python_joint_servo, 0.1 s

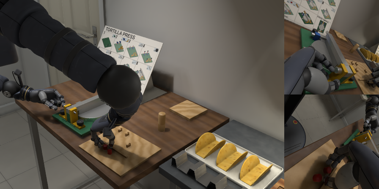R joints 39 62 -88 103 101 -38 -101, 325 -217 28, 19 8 -98, -42 91 -1, 24, tips 14 26 124, 24 65 126, 6 65 125, -10 40 66, -21 39 60. L joints -19 41 -41 101 5 16 89, 303 68 75, 6 -95 -31, -100 -6 0, 9, tips 16 -29 124, 15 -64 125, 7 -43 74, -10 -40 66, -21 -39 60. Torso joints 921. Base. Camera -185 -988 699, 59 66 -46, 75 -66 0
right.servo_j([0.684, 1.084, -1.535, 1.790, 1.760, -0.655, -1.767])
right.gripper.move(0.024)
right.move_thumb(0.014, 0.026, 0.124)
right.move_index(0.024, 0.065, 0.126)
right.move_middle(0.006, 0.065, 0.125)
right.move_ring(-0.010, 0.040, 0.066)
right.move_little(-0.021, 0.039, 0.060)
left.servo_j([-0.331, 0.708, -0.712, 1.763, 0.093, 0.280, 1.559])
left.gripper.move(0.009)
left.move_thumb(0.016, -0.029, 0.124)
left.move_index(0.015, -0.064, 0.125)
left.move_middle(0.007, -0.043, 0.074)
left.move_ring(-0.010, -0.040, 0.066)
left.move_little(-0.021, -0.039, 0.060)
torso.move(0.921)
base.move(0.000, 0.000, 0.000)

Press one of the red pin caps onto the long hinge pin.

right.servo_j([0.681, 1.077, -1.533, 1.776, 1.774, -0.660, -1.782])
right.gripper.move(0.015)
right.move_thumb(0.015, 0.031, 0.124)
right.move_index(0.024, 0.059, 0.126)
right.move_middle(0.006, 0.060, 0.125)
left.servo_j([-0.329, 0.709, -0.713, 1.764, 0.094, 0.278, 1.561])
left.gripper.move(0.010)
left.move_thumb(0.016, -0.030, 0.124)
left.move_index(0.016, -0.064, 0.125)
left.move_little(-0.021, -0.040, 0.059)
